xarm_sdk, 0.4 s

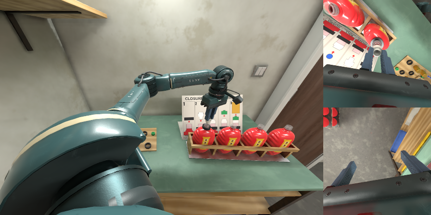R 377 -299 343, 0 0 -100, 0 100 0, 110. L 511 293 261, 0 0 -100, -99 16 0, 19. Base. Head 56 32. Camera 79 74 587, 47 70 -54, 83 -56 0
right.set_servo_cartesian([377.1, -298.5, 343.4, -180.0, 0.0, 179.9])
right.set_gripper_position(850)
left.set_servo_cartesian([511.4, 292.8, 261.5, 180.0, 0.0, -99.0])
left.set_gripper_position(146)
base.move(0.0, 0.0, 0.0)
head.move(56.0, 32.4)

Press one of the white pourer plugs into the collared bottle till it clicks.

left.set_servo_cartesian([511.3, 292.8, 251.2, 180.0, 0.0, -99.0])
left.set_gripper_position(100)
base.move(0.1, 0.0, 0.0)
